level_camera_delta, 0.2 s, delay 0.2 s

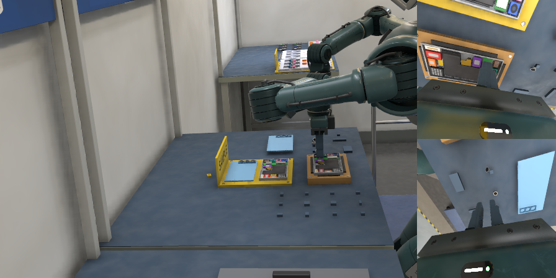R 321 495 1792, 0 100 0, -99 0 16, 16. L 281 552 1610, 0 100 0, 16 0 99, 0. Base. Camera 592, -2 29 96, 100 9 0

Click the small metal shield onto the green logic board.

R500500500 L500515500500500500501 B500500500
